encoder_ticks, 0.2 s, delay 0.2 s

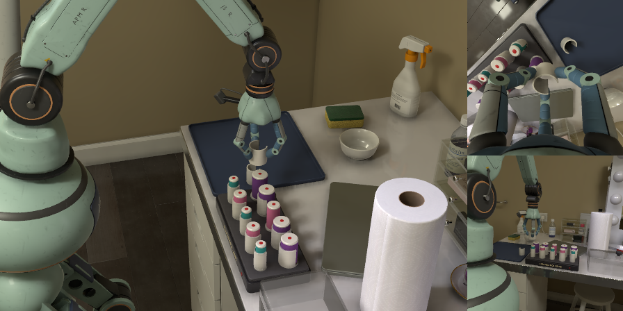R joints 3 23 113 1 36 -30, 429 -19 148, -1 1 -100, 90 44 0, 35, tips 0 -25 146, 22 13 146, -23 13 146. Torso joints 271. Base. Camera 88 -1325 1101, 17 79 -58, 98 -22 0
2078,2309,3335,2063,2462,1705,35,0,-25,146,22,13,146,-23,13,146,271,0,0,2048

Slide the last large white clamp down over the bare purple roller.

2115,2310,3335,2065,2457,1661,20,0,-15,142,10,5,140,-10,6,141,271,0,0,2048
